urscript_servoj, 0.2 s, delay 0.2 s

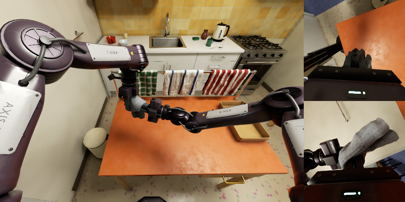R joints 88 31 -135 95 45 9 -161, 531 77 1165, 31 95 0, -40 13 -91, 8. L joints 115 0 -139 63 -75 54 31, 540 118 1146, -29 10 -95, 90 -30 -31, 15. Torso joints 894. Base. Head 0 46. Camera 139 -1 1606, 69 0 -72, 0 -100 0
servoj([1.5398, 0.5356, -2.3486, 1.6656, 0.7777, 0.1525, -2.8111]) # right
rq_move(236) # right
servoj([2.0001, 0.0035, -2.4312, 1.0955, -1.3174, 0.9508, 0.5456]) # left
rq_move(219) # left
set_torso([0.894])
set_base([0.000, 0.000, 0.0000])
set_head([0.0000, 0.8004])

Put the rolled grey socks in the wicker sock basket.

servoj([1.5293, 0.5835, -2.3323, 1.6925, 0.7538, 0.1796, -2.7666]) # right
rq_move(224) # right
servoj([1.9993, 0.0073, -2.4354, 1.0919, -1.3181, 0.9538, 0.5414]) # left
rq_move(230) # left
set_torso([0.893])
set_base([0.000, 0.000, 0.0002])
